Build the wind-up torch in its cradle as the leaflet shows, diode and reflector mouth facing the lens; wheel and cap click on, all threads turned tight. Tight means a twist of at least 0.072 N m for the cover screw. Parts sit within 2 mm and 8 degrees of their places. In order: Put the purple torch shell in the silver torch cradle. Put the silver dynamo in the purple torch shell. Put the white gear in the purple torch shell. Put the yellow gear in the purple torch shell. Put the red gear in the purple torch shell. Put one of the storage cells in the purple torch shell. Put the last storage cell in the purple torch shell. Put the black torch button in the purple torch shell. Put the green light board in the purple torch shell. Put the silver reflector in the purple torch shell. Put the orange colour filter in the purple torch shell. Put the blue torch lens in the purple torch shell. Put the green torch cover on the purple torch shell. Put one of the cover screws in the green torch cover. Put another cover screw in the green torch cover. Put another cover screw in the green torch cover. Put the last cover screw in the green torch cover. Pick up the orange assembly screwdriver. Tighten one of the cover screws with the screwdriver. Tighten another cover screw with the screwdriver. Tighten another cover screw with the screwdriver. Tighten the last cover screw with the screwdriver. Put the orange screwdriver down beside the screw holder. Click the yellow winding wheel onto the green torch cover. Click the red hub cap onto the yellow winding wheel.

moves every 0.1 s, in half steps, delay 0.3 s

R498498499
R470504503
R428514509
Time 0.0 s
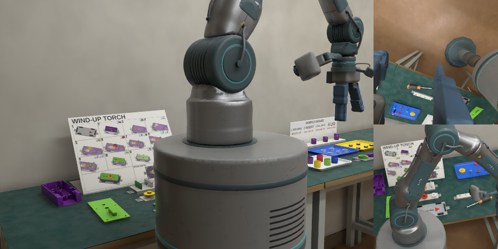C508 R614539527499600500423499436090e559406490

R392520514
R381518517
R381518519
R383516518
R382516516
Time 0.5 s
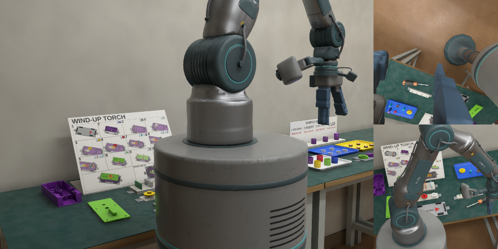C508 R599542529500600499423500436090e553404491

R382514516502502501500
R382516516
R382514516
R381514517
R381512517
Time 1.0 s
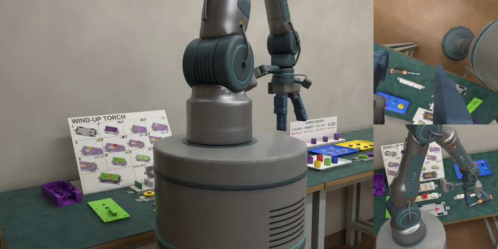C508 R569546533501600500422500437090e541401493

R381512517
R381510517
R381510517501500504500
R381512517
R381512517
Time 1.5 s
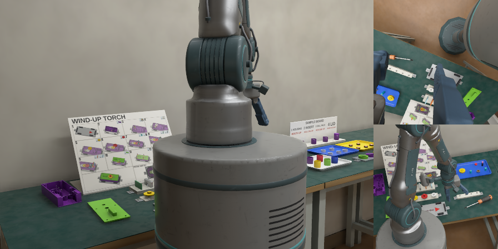C508 R539550537501600500422501437090e529400497

R379512519
R379510517501502504500
R381510517
R381510517
R381512517
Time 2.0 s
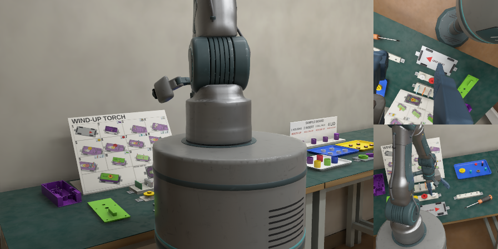C508 R510554542501600500422501437090e515402503

R379512517
R379512517
R381512517
R381514517
R381514519
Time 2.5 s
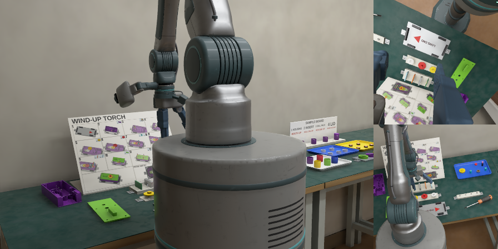C508 R480557546501600500421501438090e499406509

R381516519500502502500
R381516519
R381518517
R383518518
R385520518
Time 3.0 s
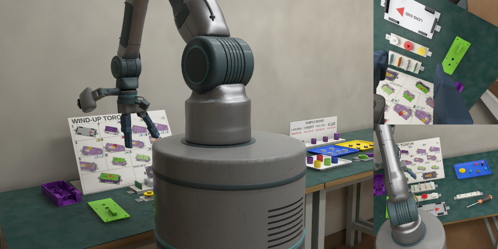C508 R450561551501600500421501439090e482414512

R385522518
R385524518
R385528518
R387532517
R389538517
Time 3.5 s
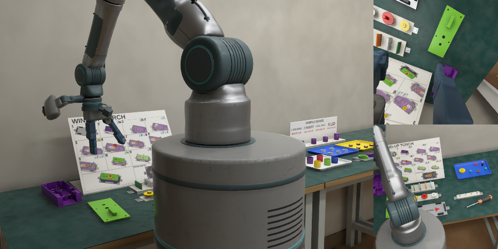C508 R420567555501600500421501439090e465426515

R393542518501502504500
R399552516
R405564515
R425576512
R447584509
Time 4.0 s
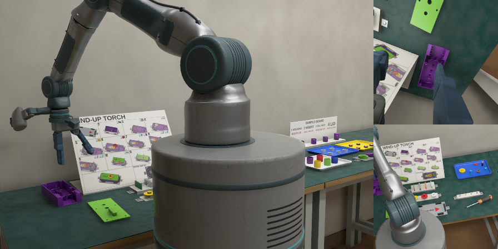C508 R392577559501600500420501440090e449444518

R473566507
R491534504
R500504502
hold
hold
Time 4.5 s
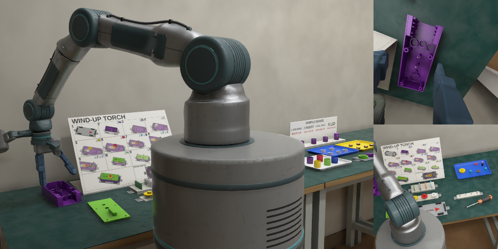C508 R377595561501600500420500440090e438468520

hold
hold
R506496501
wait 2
R502496500
hold
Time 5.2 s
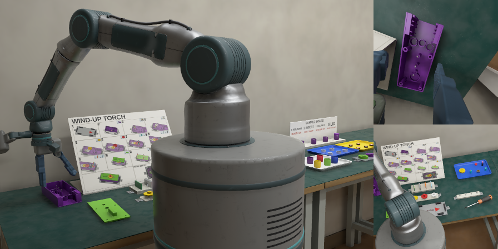C508 R377595561500600500420500440090e438469520

R504500499
R506518501
R511536502500502500500
R511544502
R511540503
R509532502
R507522502
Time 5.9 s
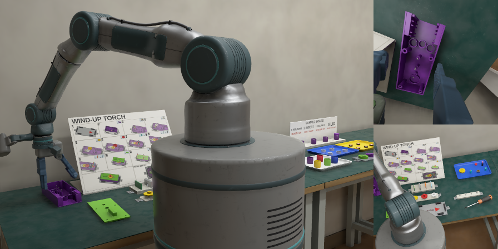C508 R378599561500600500420500440090e437471521

R504510501
R504502501
hold
hold
hold
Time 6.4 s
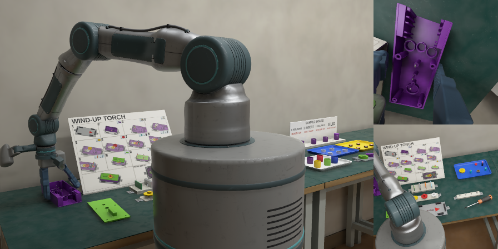C508 R379607562500600500420500440090e437477522

hold
hold
R501494498
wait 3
R504498501500500500487
hold
hold
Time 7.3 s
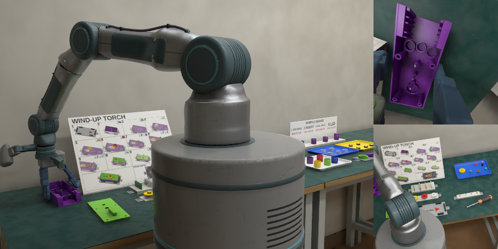C508 R379607562500600500420500440090e437477522

hold
R501492498
R501476498500500500494
R503452497
R509422487
R516404473
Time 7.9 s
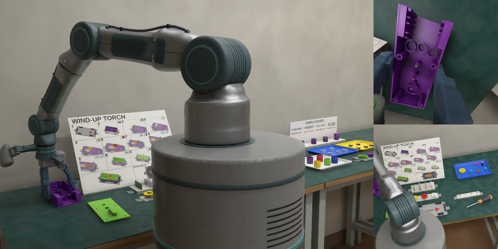C508 R379607562500600500420500440081e437477522

R526400453
R533408434
R540420420
R545430413
R549442406
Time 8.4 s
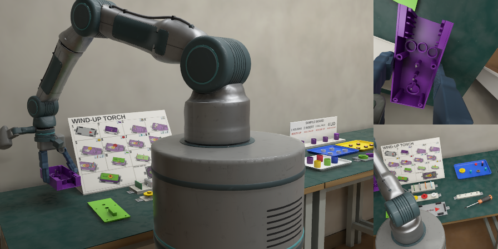C508 R382589557500600501420500440081e440459518

R550450401
R552460399
R550470401
R546488411
R538502429
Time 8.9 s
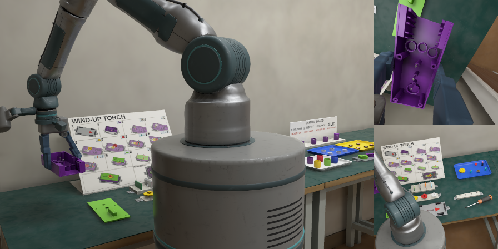C508 R393572535500600501420500441081e447435504

R522506462
R509500487
hold
hold
B500499500
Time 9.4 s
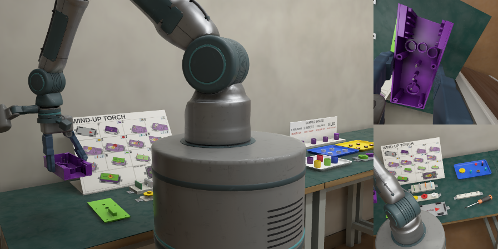C508 R402570516500600501420501440081e451426494

B500494500
B499486500
R504496501 B499475500
B499465500
B498456500
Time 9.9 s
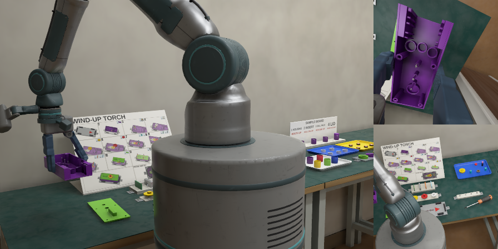C508 R403570516501600500420501440081e451426495

B498448500
B497441500
B497435501
B497431501
B498428500
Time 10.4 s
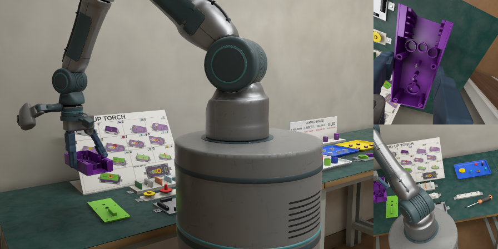C508 R418570527500600500420500441081e466426506

B497426500
B497426500
B497428500
B497432500
B497437500
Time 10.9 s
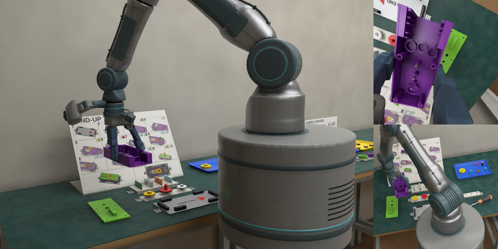C508 R445570548500600500420500440081e494426527

B498442500
B498449500
B498458501
B498468501
B499477500
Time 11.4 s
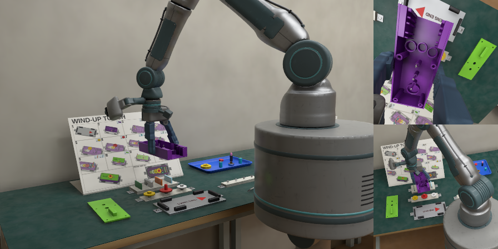C508 R473570569500600500420500440081e521426548

B500487500
hold
hold
hold
hold
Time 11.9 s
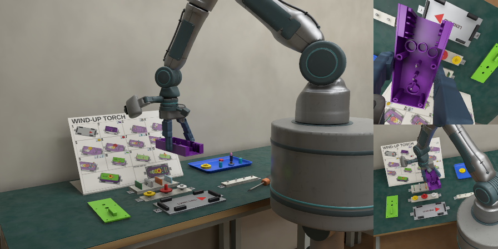C508 R485570578500600500420500440081e533426557

hold
hold
hold
Re502506500
Re508508498
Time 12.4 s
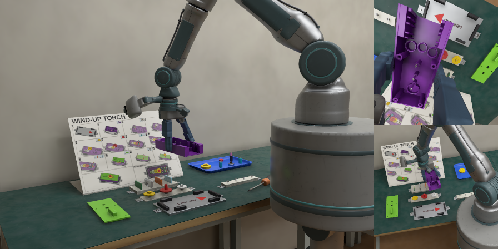C508 R485570578500600500420500440081e533426557

R504494499e511510495
Re513512495
Re513514495
Re515518494
Re519520493
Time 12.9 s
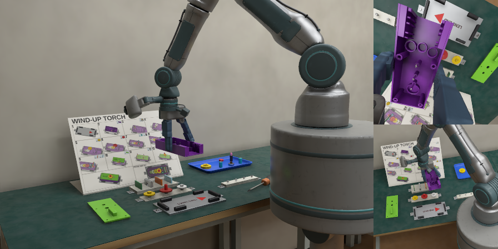C508 R485570578500600500420500440081e534427556

Re520524491
Re522524490
Re522524490
Re520526491
Re520526491
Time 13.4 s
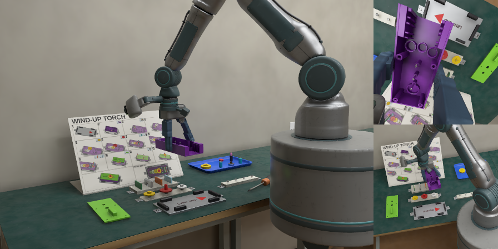C508 R485570578500600500420500440081e539431554

Re520528491
Re520528491
Re518530491
Re517528494
R502498500e515526494
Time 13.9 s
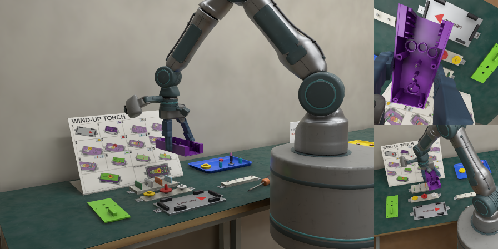C508 R485570578500600500420500440081e546437551

Re511522495
Re508520498
Re506514499
hold
R502498501e500508500
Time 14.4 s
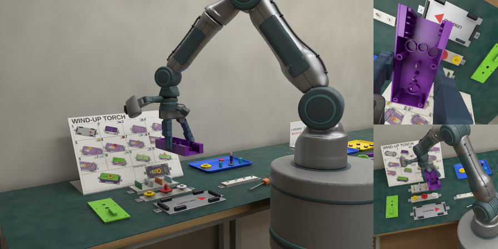C508 R485570578500600500420500440081e551443549

hold
hold
hold
R504498499
hold
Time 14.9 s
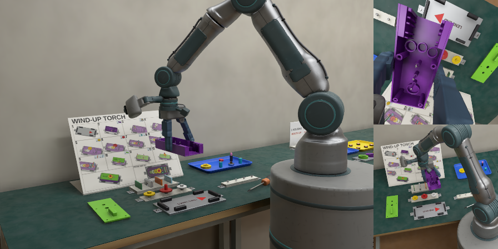C508 R485570578500600500420500440081e552445548

R512506483500484500500
R530520454500456500500
R548530425500430500500
R558530408500418500500
R562530401500412498500
R562532401500410498500
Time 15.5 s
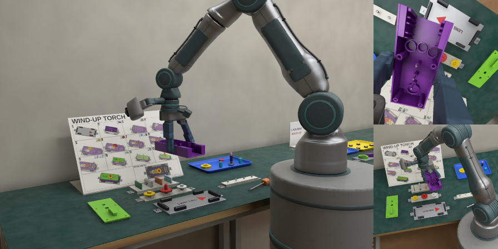C508 R487572574500600500429500430081e553444547

R559542405498408499500
R553558415498410499500
R544574434498414499500
R529584458498420499500
R516568480498442500500
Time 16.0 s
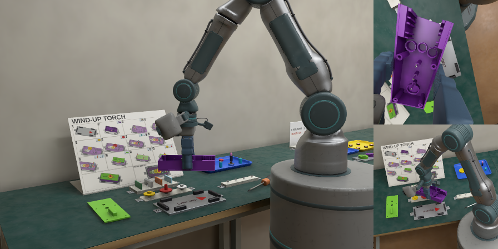C508 R501581550500600501499501400081e557440537

R506536492500472500500
hold
hold
hold
hold
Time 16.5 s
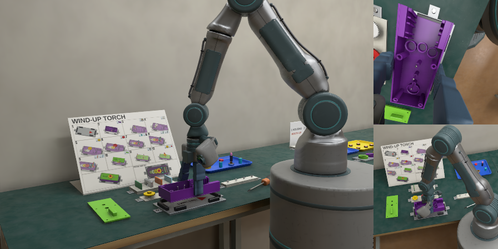C508 R508598540500600500554500416081e545447535

R504498501
R504500501499500502500
R504504499
R502508500
R502508500
R502508500
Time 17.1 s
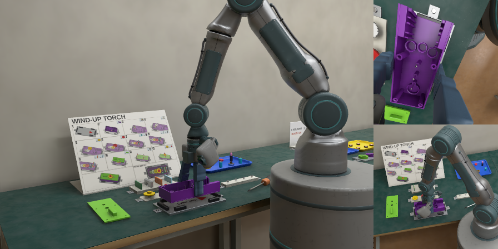C508 R508598540500600500554500416081e545447535

R502508500
R502508500
R502506500
R502506500
R504508499
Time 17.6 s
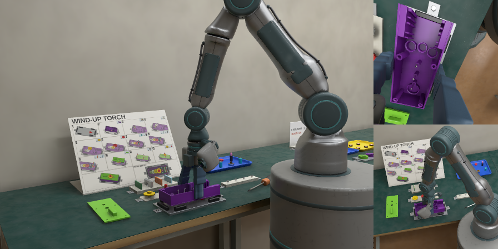C508 R508601540500600499554500416081e543448536

R502508500
R502508500
R502506500500500500500
hold
hold
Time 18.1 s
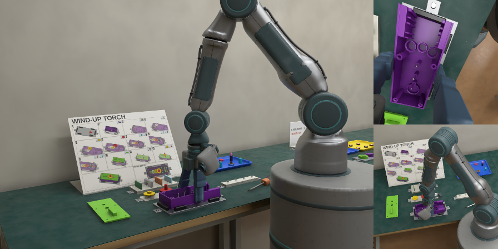C508 R508604540500600499554500416081e540450536

R502498500
R502498500500500500500
hold
hold
R502498500500500500510
